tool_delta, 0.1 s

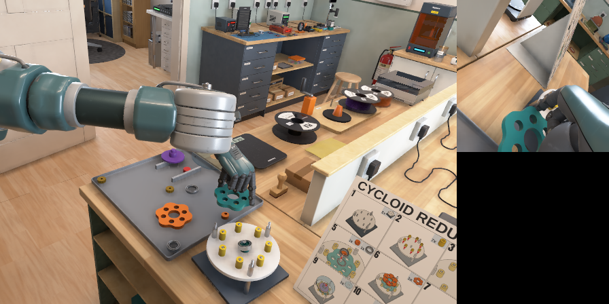R 83 543 713, -1 100 -7, 80 -4 -60, 59, tips 15 -2 125, 15 99 126, 6 45 62, -10 43 56, -22 42 51. Base. Camera 659, 6 51 86, 99 -12 0

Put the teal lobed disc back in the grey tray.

R535460511502501497485t502531500i501470502m500499501r500500500l500500500
